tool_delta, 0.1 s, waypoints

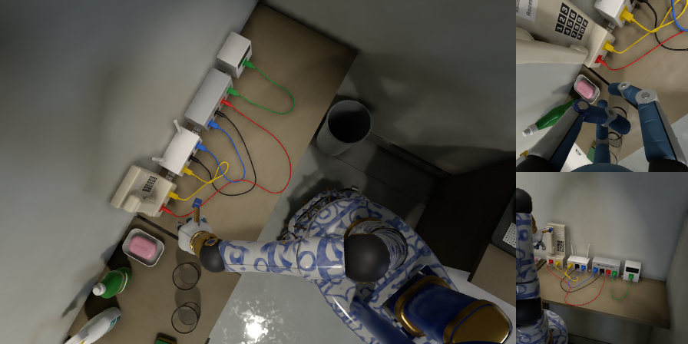R -213 1152 -22, -45 86 24, 76 51 -41, 29, tips 0 29 103, 17 9 146, -16 10 147. Base. Camera 1360, -1 99 11, 100 1 0

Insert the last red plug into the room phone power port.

R500499500500500500496t500453542i505503500m495502500
